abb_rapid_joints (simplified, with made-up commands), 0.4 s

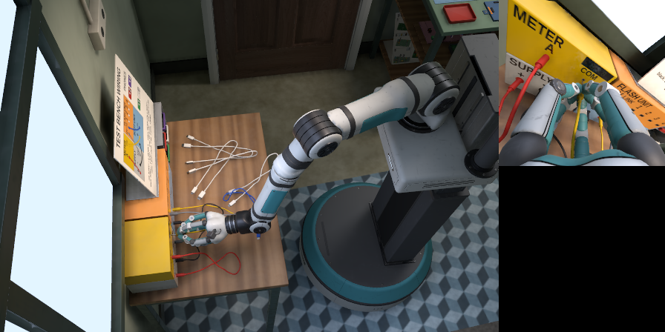R joints -20 81 82 24 -61 101, 785 173 904, 97 -2 -23, -9 -95 -30, 5, tips 0 -11 145, 9 -3 146, 5 7 147, -6 9 146, -12 -4 146. Torso joints 849. Base. Camera 629 781 2360, -5 -49 -87, -99 11 0
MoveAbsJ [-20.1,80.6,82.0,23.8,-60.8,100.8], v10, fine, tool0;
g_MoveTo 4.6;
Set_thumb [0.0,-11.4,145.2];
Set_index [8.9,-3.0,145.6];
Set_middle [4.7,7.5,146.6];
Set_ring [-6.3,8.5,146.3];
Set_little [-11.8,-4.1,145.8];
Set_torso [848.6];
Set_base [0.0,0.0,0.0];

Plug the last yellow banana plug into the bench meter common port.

MoveAbsJ [-20.5,79.7,84.5,24.0,-62.6,101.5], v30, fine, tool0;
g_MoveTo 0.0;
Set_thumb [0.0,0.0,138.5];
Set_index [-8.8,2.6,134.0];
Set_middle [-6.5,-8.8,133.0];
Set_ring [4.9,-7.4,134.4];
Set_little [5.8,2.2,134.7];
Set_base [0.8,0.0,0.0];
